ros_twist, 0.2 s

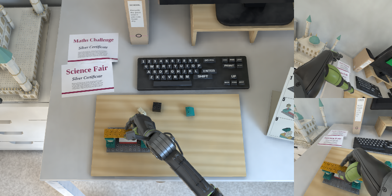R 456 -43 107, -1 61 -80, 100 -4 -4, 8, tips 15 29 124, 16 59 125, 7 44 64, -10 43 57, -22 41 52. L 498 328 391, 40 -83 -38, -89 -45 6, 96, tips 15 12 123, 21 -106 124, 4 -106 125, -13 -107 122, -28 -104 102. Base. Camera 5 -183 1395, 41 5 -91, 2 -100 -5

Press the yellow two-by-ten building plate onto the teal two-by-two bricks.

right_twist: {linear: {x: 0.005, y: 0.000, z: -0.024}, angular: {x: 0.00, y: 0.03, z: -0.01}}
right_gripper: {position: 0.000}
right_thumb: {thumb_x: 0.000, thumb_y: 0.000, thumb_z: 0.000}
right_index: {index_x: 0.000, index_y: 0.000, index_z: 0.000}
right_middle: {middle_x: 0.000, middle_y: 0.000, middle_z: 0.000}
right_ring: {ring_x: 0.000, ring_y: 0.000, ring_z: 0.000}
right_little: {little_x: 0.000, little_y: 0.000, little_z: 0.000}
left_twist: {linear: {x: 0.002, y: 0.001, z: -0.001}, angular: {x: 0.00, y: 0.00, z: 0.00}}
left_gripper: {position: 0.096}
left_thumb: {thumb_x: 0.000, thumb_y: 0.000, thumb_z: 0.000}
left_index: {index_x: 0.000, index_y: 0.000, index_z: 0.000}
left_middle: {middle_x: 0.000, middle_y: 0.000, middle_z: 0.000}
left_ring: {ring_x: 0.000, ring_y: 0.000, ring_z: 0.000}
left_little: {little_x: 0.000, little_y: 0.000, little_z: 0.000}
cmd_vel: {linear: {x: 0.000, y: 0.000}, angular: {z: 0.00}}
